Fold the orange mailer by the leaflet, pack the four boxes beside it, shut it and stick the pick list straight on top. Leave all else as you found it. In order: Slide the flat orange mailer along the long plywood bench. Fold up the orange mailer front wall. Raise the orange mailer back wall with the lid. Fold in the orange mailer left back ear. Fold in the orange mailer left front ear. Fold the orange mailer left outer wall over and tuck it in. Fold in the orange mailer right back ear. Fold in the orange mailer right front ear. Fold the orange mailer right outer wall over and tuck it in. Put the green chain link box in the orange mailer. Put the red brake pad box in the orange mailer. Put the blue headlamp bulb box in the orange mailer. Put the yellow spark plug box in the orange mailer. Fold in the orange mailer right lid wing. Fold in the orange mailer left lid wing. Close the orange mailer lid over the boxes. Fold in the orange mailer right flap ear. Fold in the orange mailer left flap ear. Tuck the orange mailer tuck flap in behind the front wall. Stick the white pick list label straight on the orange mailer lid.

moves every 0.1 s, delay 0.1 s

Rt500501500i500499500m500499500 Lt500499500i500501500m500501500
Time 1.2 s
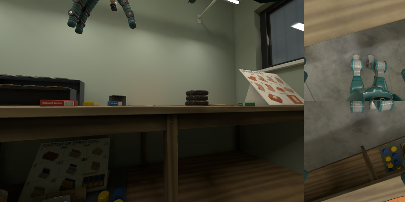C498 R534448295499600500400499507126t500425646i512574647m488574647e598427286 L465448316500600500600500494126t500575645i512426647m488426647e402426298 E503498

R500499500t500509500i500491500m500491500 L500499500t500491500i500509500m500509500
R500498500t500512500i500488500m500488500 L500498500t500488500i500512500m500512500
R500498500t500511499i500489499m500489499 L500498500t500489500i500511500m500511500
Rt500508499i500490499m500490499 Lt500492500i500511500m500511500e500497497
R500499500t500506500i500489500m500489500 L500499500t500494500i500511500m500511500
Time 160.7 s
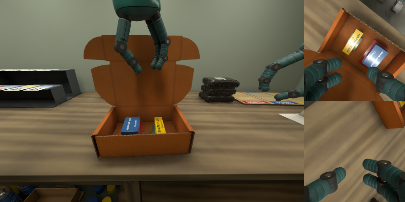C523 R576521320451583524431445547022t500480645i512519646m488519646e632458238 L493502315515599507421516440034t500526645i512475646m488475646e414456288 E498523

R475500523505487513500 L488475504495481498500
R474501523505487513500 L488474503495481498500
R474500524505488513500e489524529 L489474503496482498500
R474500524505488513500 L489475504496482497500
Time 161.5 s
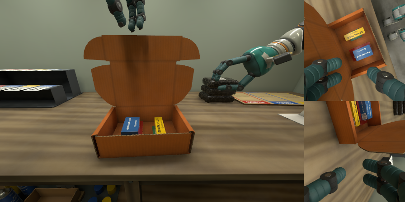C523 R553521341416554508447416511022t500480645i512519646m488519646e619482265 L484481320520598502467508406034t500526645i512475646m488475646e410446284 E498523

R474500525505488513500 L500491523496481498500
R475500523505489512500 L503496530496482498500
R485501514503493508500 L507501535495482498500e524499506
L509503535496483498500e527499506
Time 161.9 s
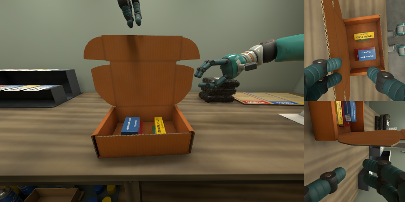C523 R543520350408539496461408498022t500480645i512519646m488519646e603490278 L485478332522597500495501400034t500526645i512475646m488475646e418445286 E498523

R501500500500500500500 L507502522498489499500e519500504
Le506500501
L499501501
hold
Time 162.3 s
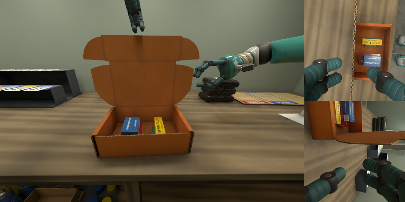C523 R543520350408539496461408498022t500480645i512519646m488519646e602490278 L487479338523597500504499400034t500526645i512475646m488475646e423445287 E498523

R500500500
hold
L500499499
L500499499
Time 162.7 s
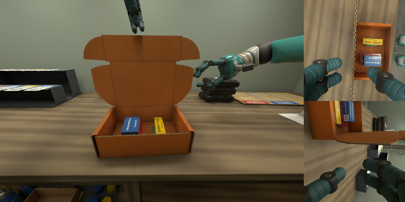C523 R543520350408539496461408498022t500480645i512519646m488519646e602490278 L487479338523597500504499400034t500526645i512475646m488475646e423445287 E498523

hold
hold
R490503501 L504516501t500497500i500504500m500503500
R479505501 L507532502m500504500
R475504498 L508539502500501499500t500497500i500504500
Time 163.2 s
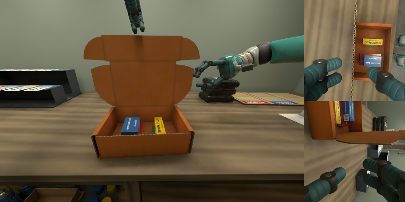C523 R541521350408539496461408498022t500480645i512519646m488519646e602491279 L487481338523597501504500400033t500526645i512476646m488475646e423446288 E498523

R479500497500501500500 L509536501t500497500i500504500m500504500
R488500497 L510536500t500497500i500504500m500504500
L509534500t500497500i500504500m500504500e501514503
L505522500t500497500i500504500m500504500
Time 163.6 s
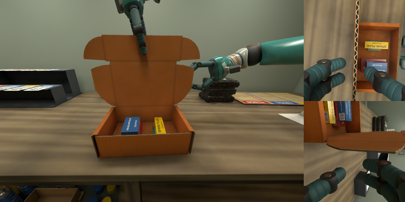C523 R533522349408539496461408499022t500480645i512519646m488519646e601493279 L492499339524597500503499400023t500521645i512481646m488481646e422457290 E498523

Lt500497500i500504500m500504500
L500500500t500497501i500504500m500504500
Lt500497501i500505500m500504500
R500500500 Lt500496500i500505500m500504500
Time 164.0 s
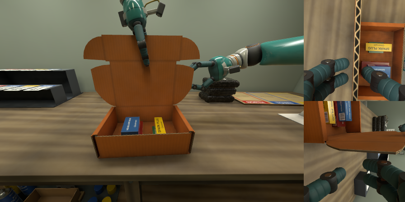C523 R533522349408539497461408499022t500480645i512519646m488519646e601493279 L493503338524597500503500400014t500517645i512486646m488486646e422457290 E498523

Lt500495500i500505500m500504500
Lt500495500i500505500m500504500
Lt500496500i500505500m500504500
Lt500495500i500505500m500504500
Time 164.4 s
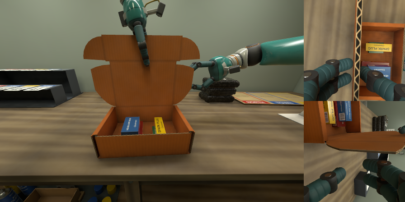C523 R533522349408539497461408499022t500480645i512519646m488519646e601492279 L493503339524597500503499400004t500512645i512492647m488490646e422457290 E498523

Lt500495500i500501500m500504500
Lt500499499i500501499m500502500
Lt500491495i500509496m500506497
Lt500483490i500516492m500513493
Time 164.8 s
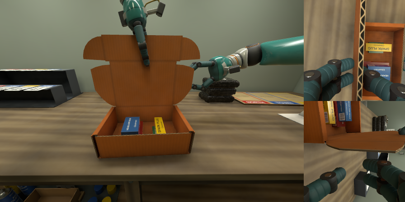C523 R533522349408539497461408499022t500480645i512519646m488519646e601492279 L493503339524597500503499400000t500510645i512493647m488493646e422457290 E498523

Lt500476486i500521489m500518490
Lt500477487m500516492
Li500519490
Lm500516492
hold
L499499500
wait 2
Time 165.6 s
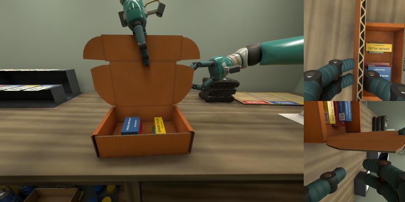C523 R533522349408539497461408499022t500480645i512519646m488519646e601492278 L493503339524597500503500400000t500508644i512494646m488494645e422457290 E498523

hold
L500501500
L500504500
L500506500
L499509499
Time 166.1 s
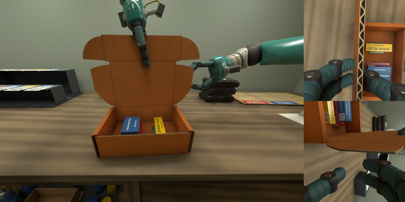C523 R533522349408539497461408499022t500480645i512519646m488519646e601493279 L493504339525597501504500400000t500508644i512494646m488494645e422458290 E498523

L499511499
L499513500
L499514500
L499515500
L499515500499500502500
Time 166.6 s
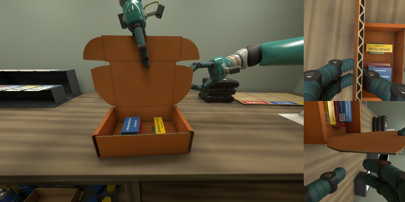C523 R533522349408539497461408499022t500480645i512519646m488519646e601493279 L493504339525597501504501400000t500508644i512494646m488494645e421458290 E498523

hold
L499516500
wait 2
R499499489500503500500
R499499476500507500500
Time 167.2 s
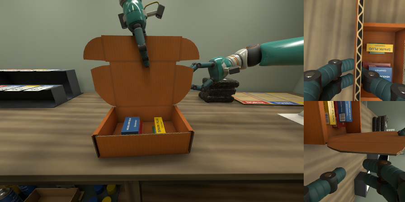C523 R533522349408539497461408499022t500480645i512519646m488519646e604493277 L493504339525597502504501400000t500508644i512494646m488494645e422458291 E498523

R502498470500511500500
R502496471500514500500
R497493471500516500500
R490491472500516501500
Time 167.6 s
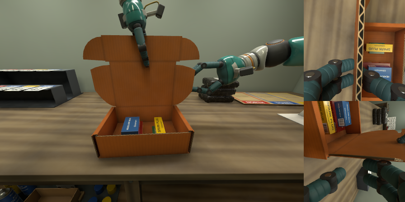C523 R533522338409540511461408505022t500480645i512519646m488519646e617492265 L493504339525597502504501400000t500508644i512494646m488494645e421458291 E498523

R482490477500516501500
R475490482500515500500e509469493
R470491490500512500500i500502501e499467508
R468494498500508501500e489470520
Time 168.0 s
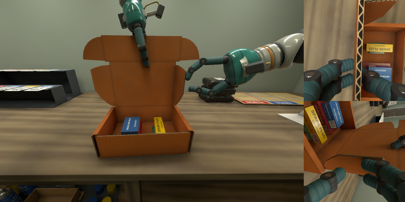C523 R524518328415540535463408515021t500480645i512517646m488519646e625478257 L493504339525597502504501400000t500508644i512494646m488494645e421458291 E498523

R469497508i500504502
R472498515
R483501512i500502500
R494501506i500500499m500503502
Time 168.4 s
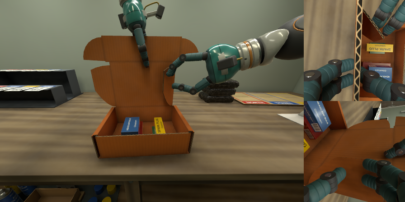C523 R512516331417538539465408516021t500480645i512520647m488517645e618473266 L493504339525597502504501400000t500508644i512494646m488494645e422458290 E498523

Ri500499499m500504502
Ri500499500
Rm500504502
R500500503m500505502
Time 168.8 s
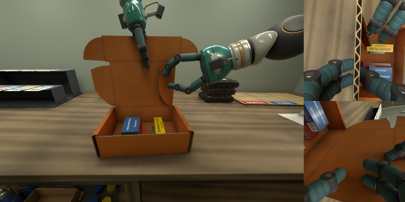C523 R512517331417539539465408517021t500480645i512520646m488517646e618473267 L493504339525597502504501400000t500508644i512494646m488494645e422458290 E498523

R500500504
hold
Rm500505501
R500501503
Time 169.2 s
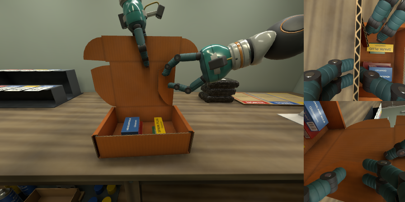C523 R512516332417539539465408517021t500480645i512519647m488518647e618473267 L493504339525597502504501400000t500508644i512494646m488494645e422458290 E498523

R500501504m500505501 L499517499
hold
hold
hold
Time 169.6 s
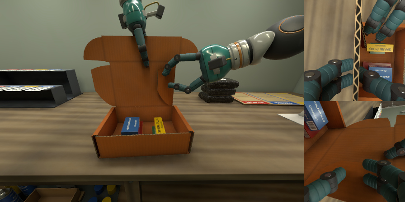C523 R512516332417539539465408517022t500480645i512519647m488520647e618474267 L493504339525597502504501400000t500508644i512494646m488494645e422458290 E498523

R499500504
R498500506
R499500506
R499501503
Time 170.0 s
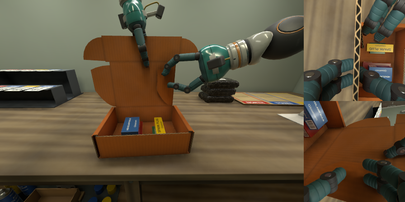C523 R512516333417539539465408517022t500480645i512519647m488520647e617474267 L493504339525597502504501400000t500508644i512494646m488494645e422458290 E498523

hold
hold
R514501490t500494500i500506500m500510500 L499514499t500489495i500510496m500508497
R528502480m500511500 L500511499t500499500i500501500m500501500
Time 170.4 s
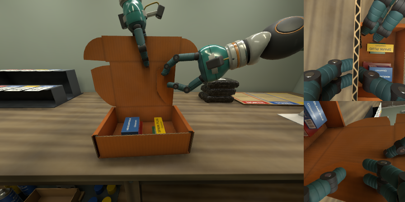C523 R514516331417539539465408516026t500479645i512520647m488522647e619474265 L493504339525597502504501400000t500508644i512494646m488494645e422458290 E498523

R539503485500498499500m500509500e524512465 L500509499t500501500i500499500m500499500
R543502496500496499500m500502500e519518468 L499505500t500502500i500498500m500498500
R540494502496497499500m500497500e513505476 L492488500499500497500t500503500i500497500m500497500
R533485502492499498500m500496500e508486485 L484472500500500494500t500508500i500490500m500491500
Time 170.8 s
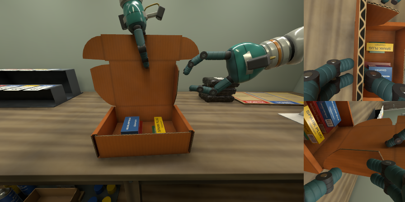C523 R529516327416540536463408516036t500474645i512525647m488530647e626478253 L492504339524597501503500400002t500511644i512491646m488492645e422458290 E498523

R518475500490503495500m500496500 L479459500500500492500t500509500i500490500m500491500
R505471496487508493500 L479457500499500491500t500506501m500492501
R499466494486511493500 L476458501501502492500t500503501
R499466494486511493500 L471465502505505494500
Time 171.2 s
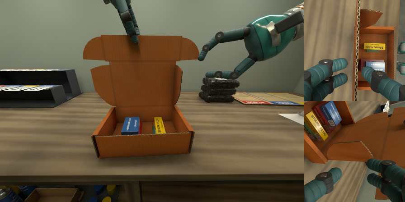C523 R536502326423553536459416537034t500474645i512525647m488525647e628462249 L482484339537593501502501400020t500519645i512482646m488482646e411452286 E498523

R497468495486511493500 L467478502508509496500t500501500
R495469497486511493500 L465491502511512497500
R490474500486511493500 L465498502512513498500e468503485
R485478503486512493500 L465499502512513499500
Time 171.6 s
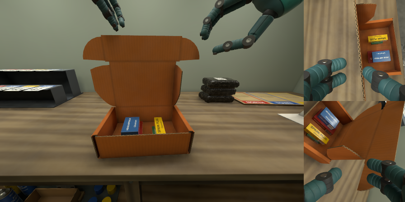C523 R534489324435568535459431559034t500474645i512525647m488525647e625453252 L467477340543590510487517402022t500520645i512481646m488482646e398452280 E498523

R481481506486512493500 L468499503513513499500
R479483507486511493500 L471500505513513498500
R478486507486511493500 L477505509512513496500
R477486508486511493500e467482529 L485509512511513494500
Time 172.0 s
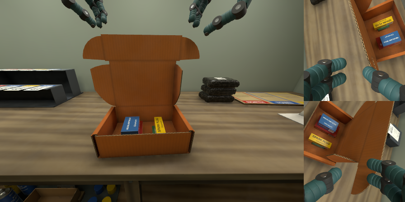C523 R525481327448581529465449579034t500474645i512525647m488525647e614448266 L455477342549585518469536412022t500520645i512481646m488481646e388456275 E498523

R476487509487511494500 L490510515511513494500
R476489508487511494500 L493511516511513493500
R475494509486511493500 L494513516511513493500
R473496511486511493500 L495512515511513493500
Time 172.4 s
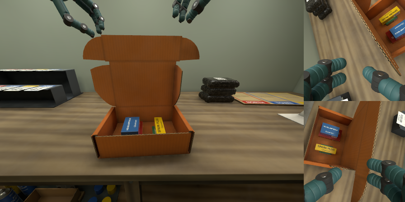C523 R515476331461590519476470592034t500474645i512525647m488525647e597441278 L452481349561576521458554427022t500520645i512481646m488481646e386463274 E498523

R469501513487511493500 L495513513511513493500
R468506514487511493500 L496517510511513493500
R467508515487511493500 L498520507511513493500
R468508515487511493500 L500521504511513493500
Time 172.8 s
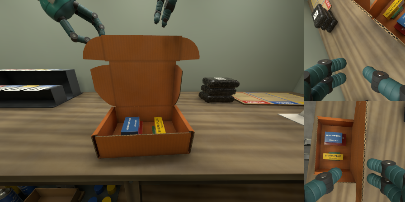C523 R502477336472596505490492599034t500474645i512525647m488525647e574439288 L451487354573566520452569446022t500520645i512481646m488481646e386472274 E498523

R478506510492507496500 L500523502511513493500
R491503504497503499500 L500524500511513492500
R501500501500501500500 L502525499511513492500
R502500500 L501527499511513493500
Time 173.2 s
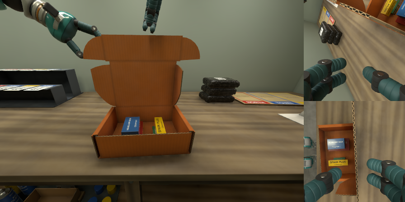C523 R496479339476597498496501600034t500474645i512525647m488525647e563440290 L451496354582555515452581465022t500520645i512481646m488481646e386481274 E498523

L498533499511513494500
L495541499511512494500e510523502
L493548498510511494500e512524502
L492550497508510494500e516523504
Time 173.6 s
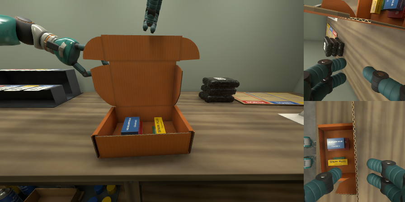C523 R496479339476597499496500600034t500474645i512525647m488525647e563440290 L449514353590543507457590491022t500520645i512481646m488481646e392494275 E498523

L495536497505507496500e513515504
L498514499e505505501
Le501499500
hold
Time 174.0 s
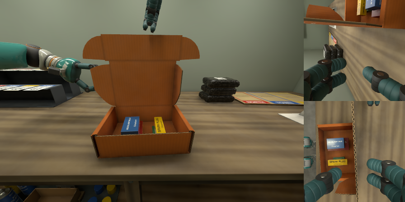C523 R496478339476597499496500600034t500474645i512525647m488525647e563439290 L448523353592540503461592497022t500520645i512481646m488481646e395498276 E498523

hold
hold
hold
R500502501 L500501501
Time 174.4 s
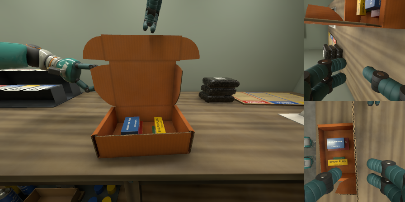C523 R496479339476597499496500600034t500474645i512525647m488525647e563440290 L448523353592540503460592497022t500520645i512481646m488481646e395498276 E498523

hold
hold
hold
R493514500t500502500i500497500m500497500e497503501 L502499494
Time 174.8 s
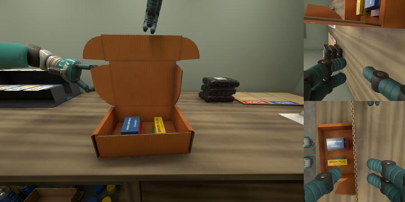C523 R496479339476597499496500600034t500474645i512525647m488525647e563440290 L448523353592540503460592497022t500520645i512481646m488481646e395497276 E498523

R487528501t500505500i500495500m500494500 L503498488501499500500
R486535501i500495500 L502497486
R489536501t500505500i500495500m500494500 L502498487501500499500
R490535501t500505500i500495500m500494500 L502498493
